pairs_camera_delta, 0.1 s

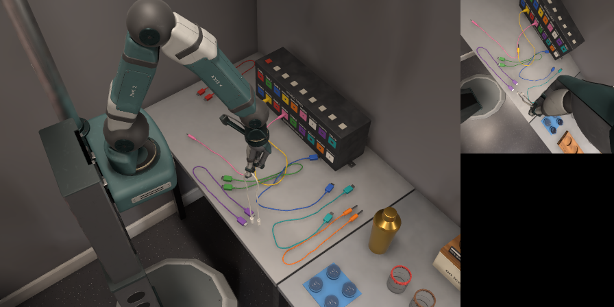R 54 56 1413, -32 86 40, 63 -12 76, 0, tips 15 44 125, 16 53 126, 7 45 64. Base. Camera 1497, -6 -62 -78

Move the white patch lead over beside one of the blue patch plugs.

position x=+1 y=+13 z=+5 rotation rx=+0.0 ry=-0.5 rz=-0.6 thumb thumb_x=+1 thumb_y=+11 thumb_z=-4 index index_x=+1 index_y=-9 index_z=-3 middle middle_x=+0 middle_y=+0 middle_z=+0 | base forward=+0 left=+0 turn_left=+0.0
